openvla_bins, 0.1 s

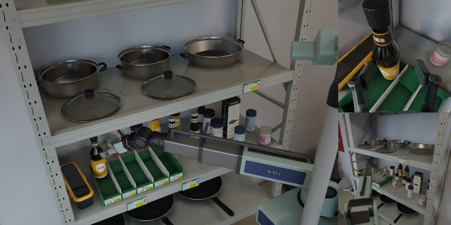R -285 170 1518, -77 28 57, 40 -48 78, 77. Base. Camera 1075, -5 -86 -51

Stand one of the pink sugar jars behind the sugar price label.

131 123 145 125 130 121 212 128 128 128
